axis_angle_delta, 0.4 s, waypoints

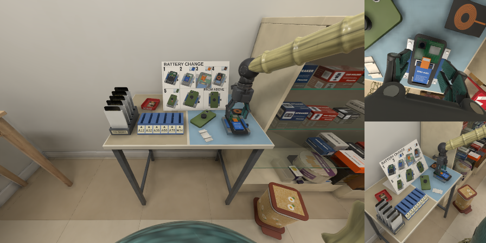R 648 -366 71, -5 1 -100, -17 -99 0, 74. Base. Camera 135 -13 467, 77 -10 -63, -12 -99 0

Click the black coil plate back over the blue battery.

position: 5.0 -0.6 1.0; rotation: -0.01 -0.03 -1.00 27.4; gripper: 7.5
base: 0.1 0.0 0.0
